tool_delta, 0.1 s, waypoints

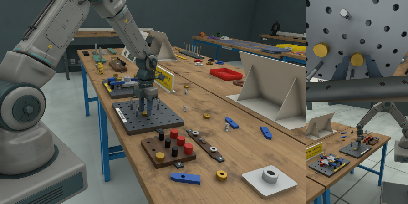R -21 416 885, 0 100 0, 69 1 -72, 38. Base. Camera 460, 1 39 92, 100 -3 0

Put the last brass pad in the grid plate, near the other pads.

R500500476500500501500 B500500500
